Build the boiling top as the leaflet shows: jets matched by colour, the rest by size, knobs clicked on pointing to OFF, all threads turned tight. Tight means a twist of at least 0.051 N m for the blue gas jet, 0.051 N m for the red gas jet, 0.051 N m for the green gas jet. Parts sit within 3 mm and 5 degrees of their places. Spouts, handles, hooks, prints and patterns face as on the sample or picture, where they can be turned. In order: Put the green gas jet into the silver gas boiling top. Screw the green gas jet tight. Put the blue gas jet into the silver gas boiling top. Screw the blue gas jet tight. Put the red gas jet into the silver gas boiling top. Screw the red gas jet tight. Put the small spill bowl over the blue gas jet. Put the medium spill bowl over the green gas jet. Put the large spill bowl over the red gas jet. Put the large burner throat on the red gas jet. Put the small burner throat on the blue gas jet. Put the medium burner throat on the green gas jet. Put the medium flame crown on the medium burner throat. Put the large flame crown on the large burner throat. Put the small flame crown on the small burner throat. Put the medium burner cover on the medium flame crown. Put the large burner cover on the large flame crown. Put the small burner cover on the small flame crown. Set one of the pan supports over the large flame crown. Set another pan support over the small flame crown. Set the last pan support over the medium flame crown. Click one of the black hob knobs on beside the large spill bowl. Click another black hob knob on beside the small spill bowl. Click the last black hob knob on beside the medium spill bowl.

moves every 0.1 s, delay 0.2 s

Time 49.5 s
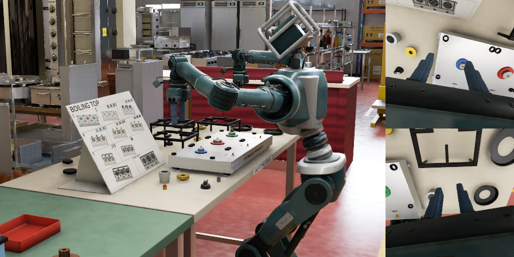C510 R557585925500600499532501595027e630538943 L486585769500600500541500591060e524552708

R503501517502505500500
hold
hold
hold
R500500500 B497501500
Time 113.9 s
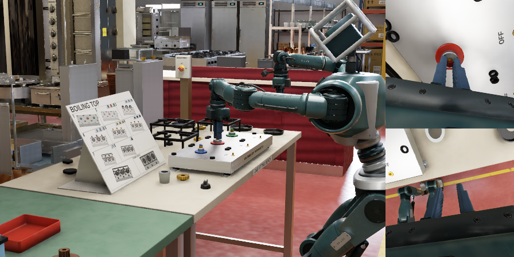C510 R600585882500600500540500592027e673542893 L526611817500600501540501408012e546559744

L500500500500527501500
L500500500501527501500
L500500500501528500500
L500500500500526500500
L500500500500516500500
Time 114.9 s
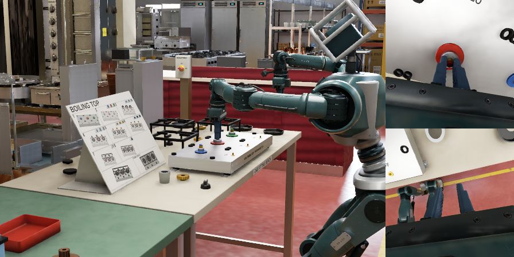C510 R600585882500600500540500592027e673542893 L526611817500600501471501404012e546559744

L500500500500521500500
L500500500500520500500
L500500500500513500500
hold
hold
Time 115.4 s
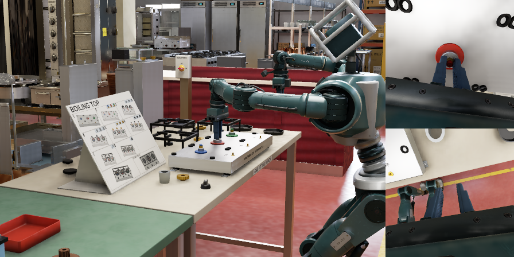C510 R600585882500600500540500592027e673542893 L526611817500600501446501416014e546559744

L500500500500501500513
hold
hold
hold
R500500502500500500490 L500498500
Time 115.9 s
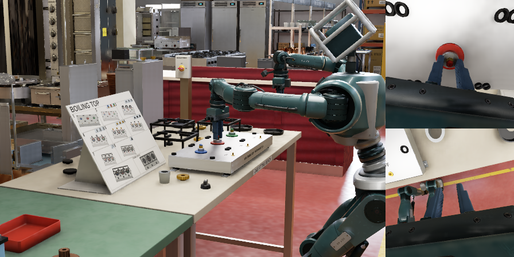C510 R600585882500600500540500592027e673542893 L526611817500600501444501417026e546559744

R497500514500503501500 L500487500500497500500
R495500529499506502500 L500473498500493500500
R494500543498509504500 L500461489500481500500
R495501552498511505500 L500457476500469500500
R499500556498513506500 L500463464500461500500
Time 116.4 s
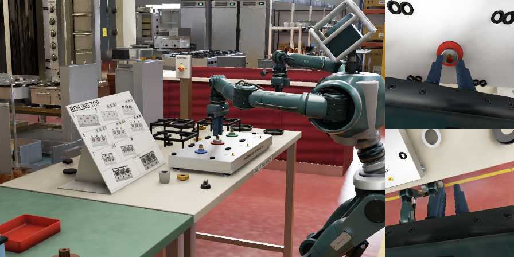C510 R598585890498600499545502589017e673544893 L526603816500600501450501414026e546554742

R503500557497514506500 L501472456500457500500
R508500557497515506500e503503500 L501481453500455499500e492487455
R512502555496515506500e501504501 L501487454499455499500
R516506554496516506500e502509501 L501492455499455499500
R520513552495516506500 L501494455500455499500
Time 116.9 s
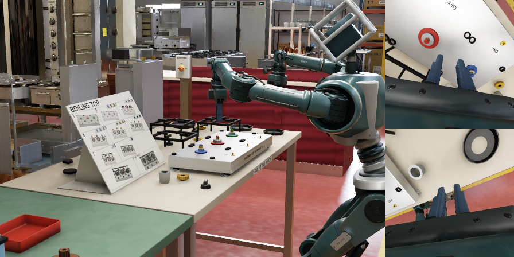C510 R600585919487599495565512575017e674547894 L526588796499600501521501402026e542546721

R521521546495516506500 L501496456500455499500
R522530540495517506500 L501497457499455499500
R520541529494516506500 L501499457499455500500
R518548519494515505500 L501500457499455500500
R514548507495513504500 L501500457500455500500e511499461
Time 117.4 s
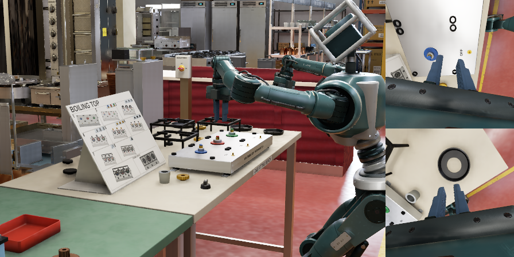C510 R611598944473596490583529548017e676553894 L526585771500600501589501455026e543546698

R511544499496510504500 L501499457500455499500e514499460
R507534496497507503500 L501499456500455500500e516501461
R504523497498504502500 L501500454499455500500e518504461
R501511498 L501500452499455500500e520505462
L501500449500456499500
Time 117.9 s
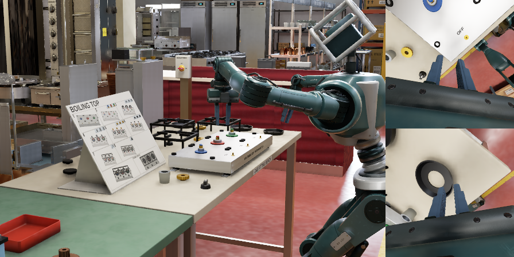C510 R616618946466593488587536532017e682560894 L527585750499600501596500527026e551546677

L501500448500458499500
L502501449499462500500
L501500458499470500500
L501500469500480500500
L500500483500490500500
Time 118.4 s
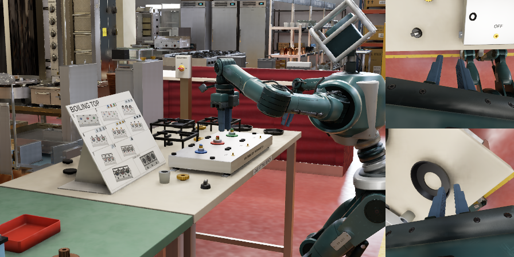C510 R616619945465593488587537532017e682560894 L527585722500600500548500588026e563552659

L500500494
hold
hold
hold
hold
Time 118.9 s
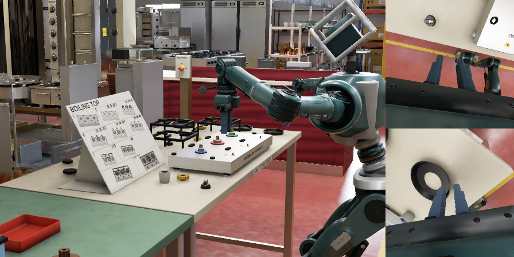C510 R616619945465593488587537532017e682560894 L527585717500600500540500591026e566553656

hold
L499500501
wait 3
R496507500
R493513500500501500500
R493515500 L500500500
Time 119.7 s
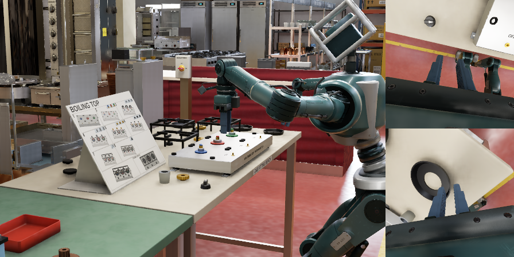C510 R616620945465593488587537532017e681560894 L527585717500600500541500591026e565553656

R496512499
R497510499
R497507499
R498504499
hold
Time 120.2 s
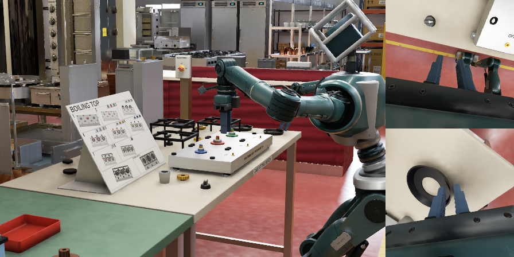C510 R613626945465593488588537531017e679560895 L527585717500600500541500591026e566553656

hold
R501500500500500500483
hold
R500500500
hold
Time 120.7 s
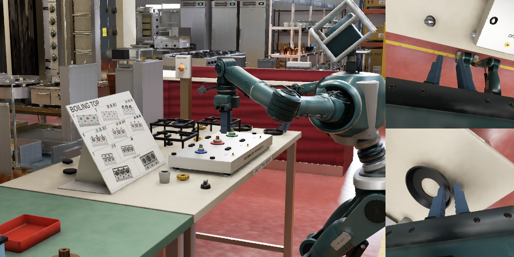C510 R613627945465593488588537531009e679560894 L527585717500600500541500591026e566553656

hold
hold
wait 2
R498486500500499500500
R496470500500498500500
R489457495500497500500
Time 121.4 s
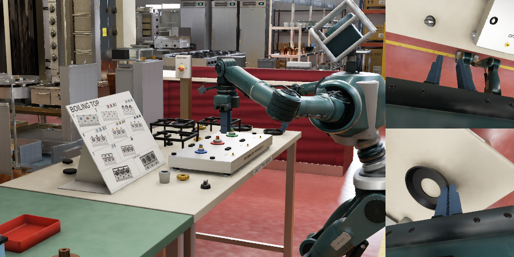C510 R613625945465593488587537531002e679560894 L527585718500600500541500591026e566553656

R482454488500497500500
R474456479500496500500
R470462472500496500500
R468470466500495499500
R468476462500495500500
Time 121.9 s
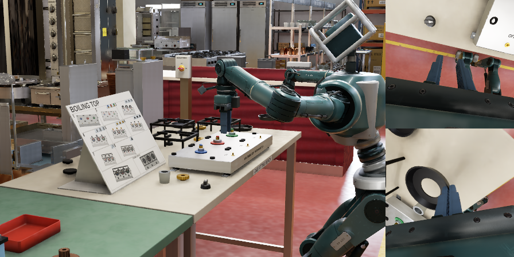C510 R603603937466593486585536537002e677555895 L527585717500600500541500591026e566553656

R468481458500495500500
R470484455500495500500
R472487453500495500500
R475489451500495500500
R479491449500494500500
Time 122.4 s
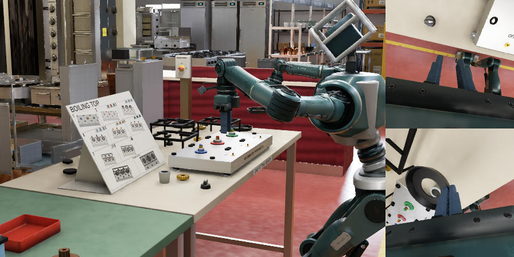C510 R587593914469594484582535545002e673552895 L527585717500600500541500591026e566553656

R482492447500493500500e492491499
R482493448499493500500
R480494449499493500500
R476496450500493500500
R472498451500494500500
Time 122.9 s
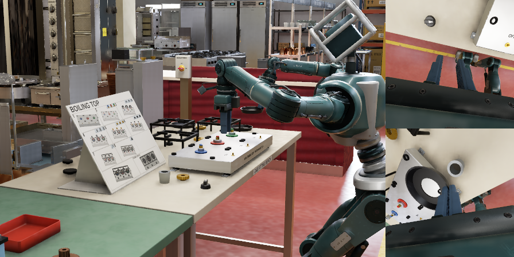C510 R575589885472594480576534555002e666547894 L527585717500600500541500591026e565553656

R470499452499494500500e467486495
R470499452499493501500e464484492
R470499452500493501500
R470500452500494501500
R470500453499494500500
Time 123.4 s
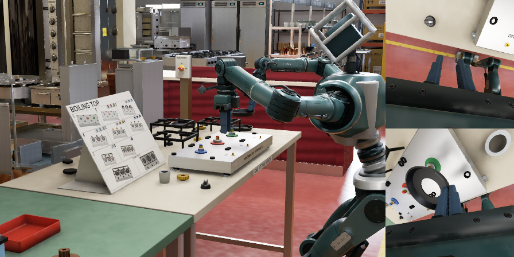C510 R561589862474594477569534563002e648540891 L527585717500600500541500591026e565553656

R470501453499493500500
R470501453500493501500
R470502452500494501500e459493476
R470502452499494501500e460494473
R470503452499494501500
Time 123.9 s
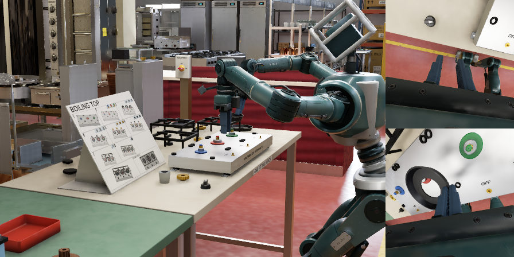C510 R545589836477594474562535571002e626536881 L527585717500600500541500591026e566553656

R470504453499494501500
R470505453500495501500
R470507453500495501500
R470509453499495501500
R471511454499495501500
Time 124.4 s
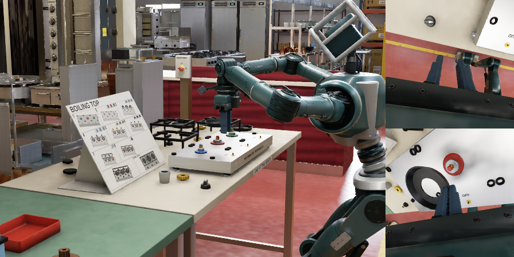C510 R529592811480594471554535577002e606537864 L527585717500600500541500591026e565553656

R472514455500496501500
R474521458500496501500
R477527464499496501500
R486529478
R494527492500499501500
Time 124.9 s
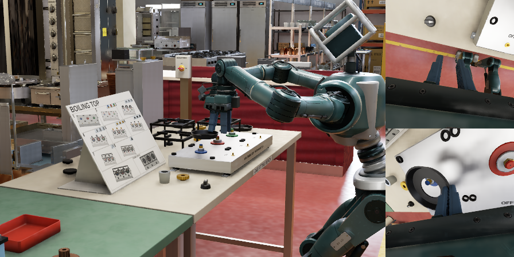C510 R515602788482593468547536580002e591546842 L527585717500600500541500591026e565553656

R498517500
hold
hold
hold
hold
hold
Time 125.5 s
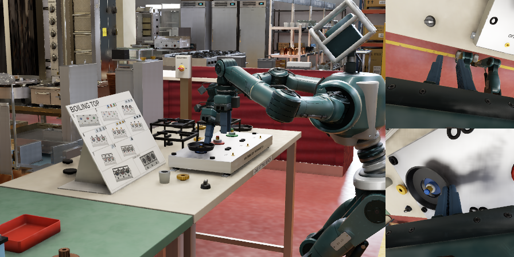C510 R513609786481593468546537581002e589551839 L527585717500600500541500591026e566553656

hold
hold
R500499501
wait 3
R500501499499500500500
R499503499498500500500
R499505499498500500500
R500505499
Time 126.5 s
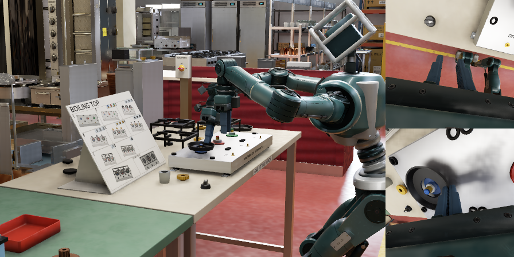C510 R513609786481593468546537581002e589551840 L527585717500600500541500591026e566553656

R500505500
R500504500
R500504500
R500504500
R500505500
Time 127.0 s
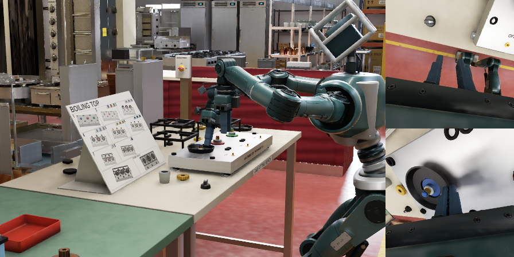C510 R513612786482592467546538580002e589553840 L527585717500600500541500591026e566553656

R500505500
R500500500
hold
hold
hold
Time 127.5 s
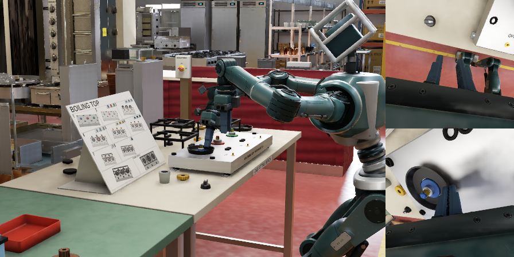C510 R513613786481592466546538580002e589553840 L527585717500600500541500591026e566553656

hold
hold
R500500500500500500513
hold
hold
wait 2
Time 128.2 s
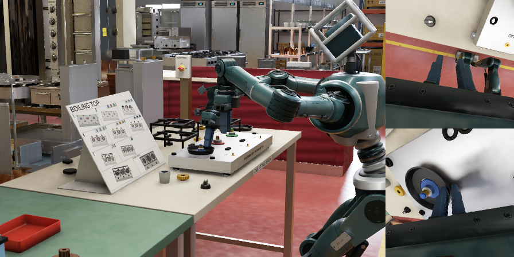C510 R513613786482592467546538580015e589553840 L527585717500600500541500591026e566553656

R500494500
R500484500
R500476500
R500475500
R500482500
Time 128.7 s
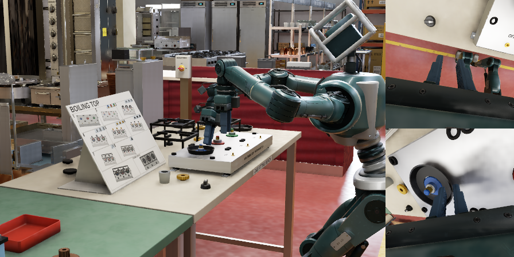C510 R513607786481592467546538580015e589551840 L527585717500600500541500591026e565553656

R500492500
hold
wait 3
R500501499
hold
hold
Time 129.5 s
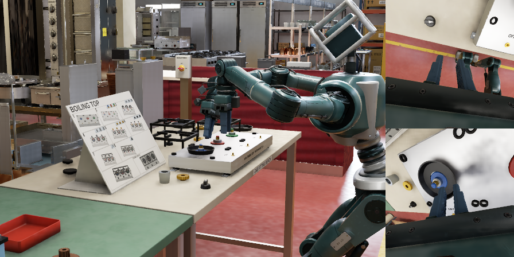C510 R513602786481592467546538580015e590548839 L527585717500600500541500591026e566553656

hold
B500499501
B502496504
B504491509
B506486514
B507481518
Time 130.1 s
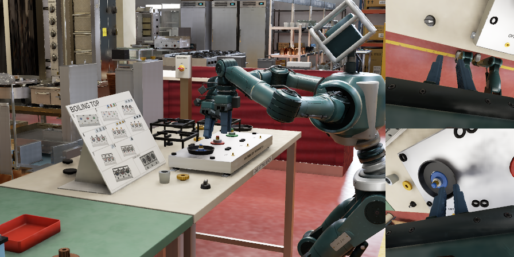C510 R513603786482592466545538581015e589548840 L528585718500600500539500592026e567553657

B509478522
B510474525
B512471529
B513468532
B514466534
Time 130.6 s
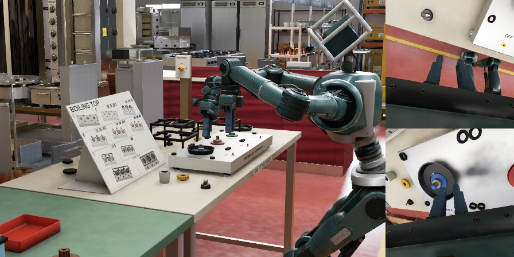C510 R512603788485592465538538584015e583548848 L532585721500600500532500595026e576553664

B515464535
B516463537
B516462538
B516461539
B516462538
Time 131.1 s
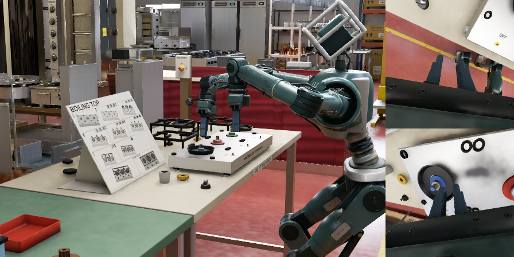C510 R509603790490592463527538588015e571548859 L538585726500600500519500598026e589553675

B516463537
B515464536
B514466534
B513469531
B512472528
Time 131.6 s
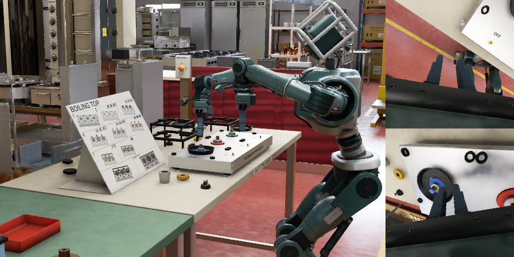C510 R506603791495592462515538591015e559548868 L543585732500600500505500600026e601553688

B510475525
B508478522
B507482517
B505487513
B503492508
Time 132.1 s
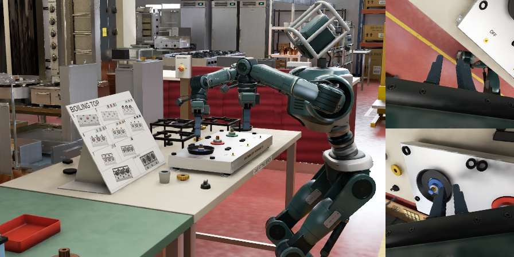C510 R504602792498592462507538592015e550548873 L547585736500600500497500600026e608553698

B501496504
hold
hold
R502492511500502499503
R506485524501504497500
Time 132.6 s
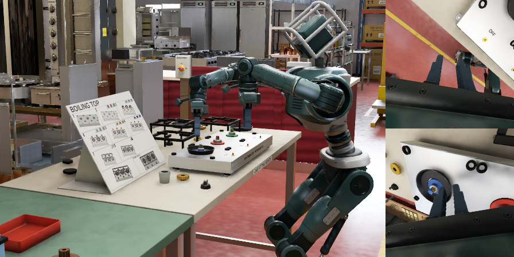C510 R504603792498592462505538592015e548548874 L547585737500600500495500600026e609553700

R509484540502507495500
R512490551502509494500
R513495557502510493500
R514497558503511492500
R514499558504512492500
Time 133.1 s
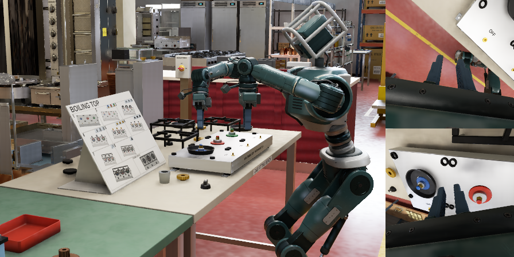C510 R509597813501593464520535591018e549542896 L547585737500600500495500600026e609553700

R514500558504513492500
R514501559504513491500
R514500559504514491500
R514501559504514491500e522495541
R514500558505514491500
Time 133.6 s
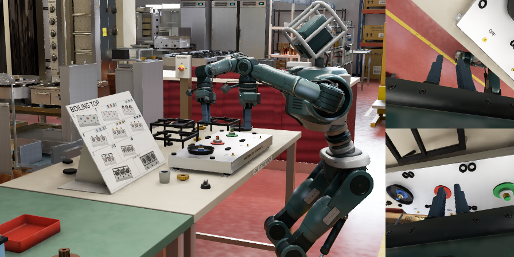C510 R516596843507595469546525585018e557539921 L547585737500600500495500600026e609553700

R514500558506515491500
R514500558506516491500
R514500559506516491500
R514500558506515492500
R514500558507515492500
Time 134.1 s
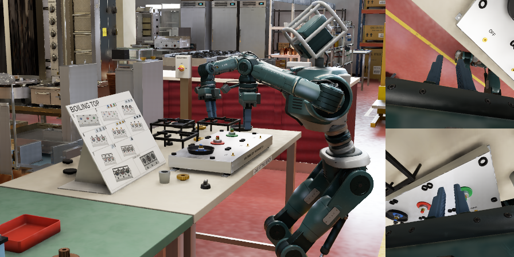C510 R524596874514596474570509571018e570539940 L547585737500600500495500600026e609553700

R514500558507516492500
R514500558507516492500e526505521
R514500558507516492500e526505519
R514500558508515493500e525507517
R514500559508515493500e523508515
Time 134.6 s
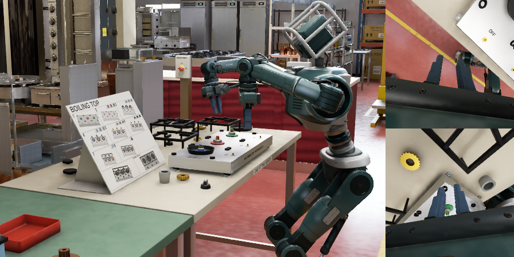C510 R531596904521596480587491548018e585542953 L547585737500600500495500600026e609553700

R514500558508515493500
R513500558508515493500
R512500558508514494500
R511500559508513495500
R510503559508513495500
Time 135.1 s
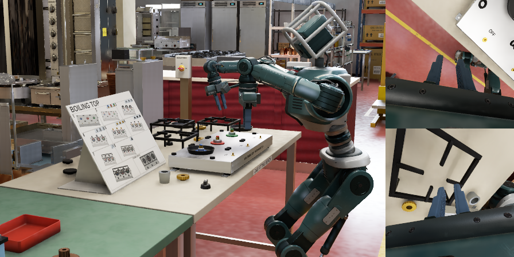C510 R538597935528595486595475520018e596548959 L547585737500600500495500600026e609553700

R509508558508513495500
R510517555507512495500
R511526551507510496500
R510535540507509497500
R509541528506508497500
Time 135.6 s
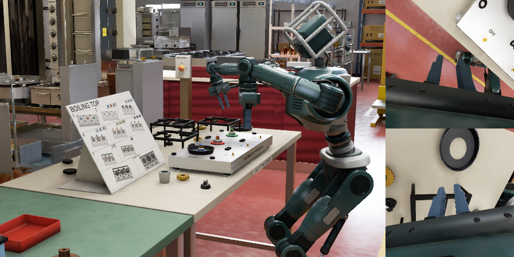C510 R544603964534594490594466495018e600553962 L547585737500600500495500600026e609553700

R507536515505506498500
R505527507504504499500
R502514501
hold
hold
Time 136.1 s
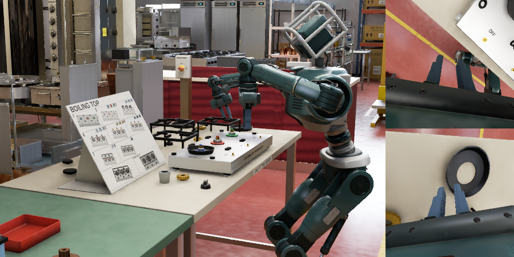C510 R548619972536593494591463483018e601556962 L547585737500600500495500600026e609553700

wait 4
R499499501
hold
R500500500
hold
R500501500
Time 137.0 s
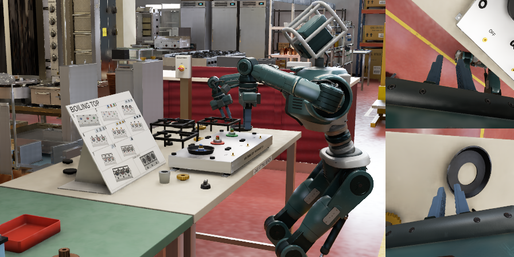C510 R547619972536593494592463483018e600556962 L547585737500600500495500600026e609553700

R502507500
R504513499499500500500
R505517499
R505516499e505508502
R504513499e505508502
R503508500
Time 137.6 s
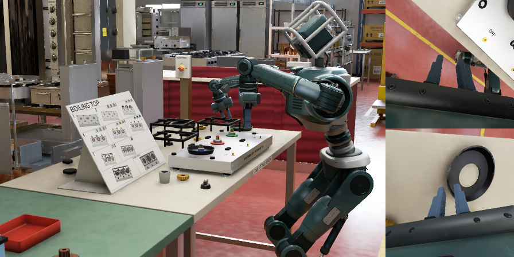C510 R549624971536593493592463484018e602559963 L547585737500600500495500600026e609553700

R501504500
hold
hold
R500500500500500501482
hold
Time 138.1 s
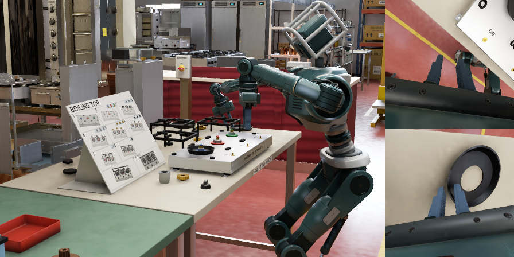C510 R550627971536593493592463484018e602560963 L547585737500600500495500600026e609553700

hold
hold
hold
hold
R497485499500498500500
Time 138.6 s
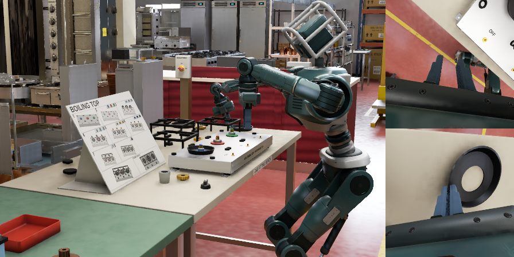C510 R550627971535593493592464484003e603560963 L547585737500600500495500600026e609553700

R493470498500496501500
R488457493499492502500
R485452486499489502500
R484453475499486503500
R485461465499485503500
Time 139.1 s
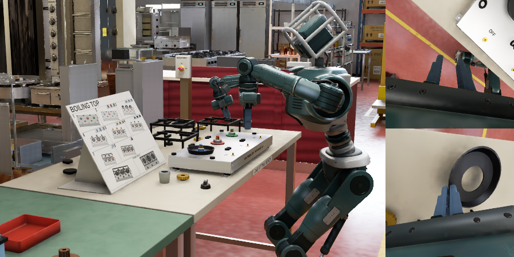C510 R546614969533594495594466492003e602557963 L547585737500600500495500600026e609553700

R487471455499485503500
R490480449499485502500
R494488445499483502500e490491495
R499494444499482503500e491489495
R508498445499481503500
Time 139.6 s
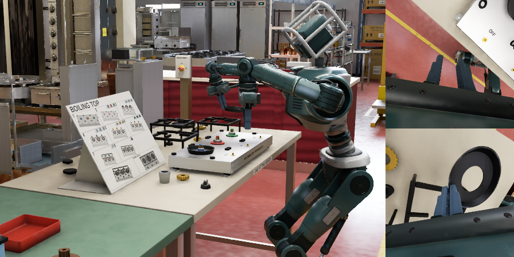C510 R540598948528596503594471518003e597552961 L547585737500600500495500600026e609553700

R516500446500480502500
R516501447500478501500
R512500446500477501500
R505500445501478501500
R499500444501478500500e465481476
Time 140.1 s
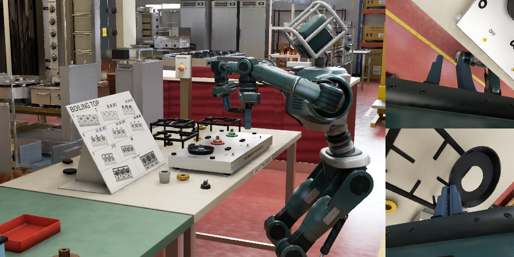C510 R545597919521597513582475552003e591548958 L547585737500600500495500600026e609553700

R496501443501478500500e461478468
R496501442502479500500e460480463
R496500443502480499500
R496500443502480498500
R496500443502481499500
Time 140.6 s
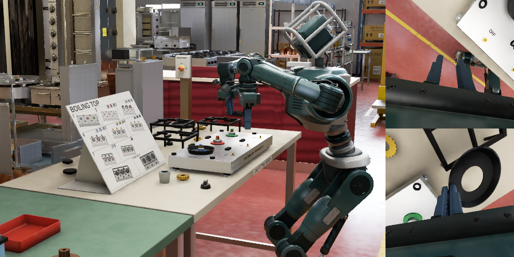C510 R544597887513596524553473580003e571539940 L547585737500600500495500600026e609553700

R497501442503482499500
R497503443503483498500
R496506444503484498500
R496513447502485498500
R497520453502487499500e485508448
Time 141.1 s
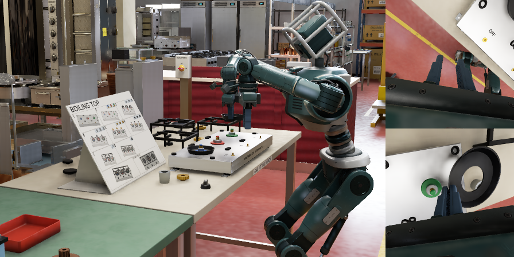C510 R543598860507594532526467591003e554536911 L547585737500600500495500600026e609553700

R498526469502491499500e490510464
R499527486
R499518498500499500500
hold
hold
